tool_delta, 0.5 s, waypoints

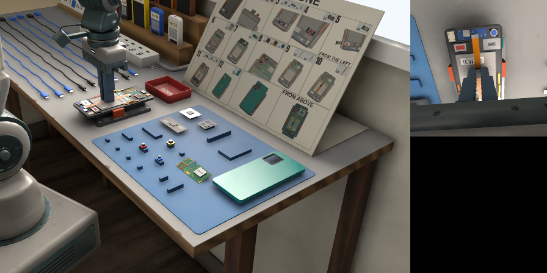R -198 469 966, 0 100 0, -63 0 78, 7. Camera 509, 2 50 86, 100 -3 0

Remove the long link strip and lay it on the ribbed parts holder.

R500500497499500500496
